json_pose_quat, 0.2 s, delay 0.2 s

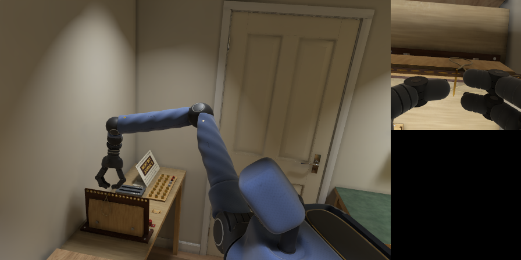R 489 -893 258, 11 23 -97, 91 -41 1, 13, tips 0 -18 159, 15 17 160, -15 17 160. Base. Camera 442 475 1073, -26 -91 -33, -97 25 7
{"arm": {"position": [0.489, -0.893, 0.258], "rotation": [0.066, -0.833, -0.537, -0.111], "gripper": 0.013, "thumb": [0.000, -0.018, 0.159], "index": [0.015, 0.017, 0.160], "middle": [-0.015, 0.017, 0.160]}, "base": [0.000, 0.000, 0.000]}

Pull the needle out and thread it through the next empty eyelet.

{"arm": {"position": [0.485, -0.904, 0.242], "rotation": [0.145, -0.809, -0.521, -0.233]}}
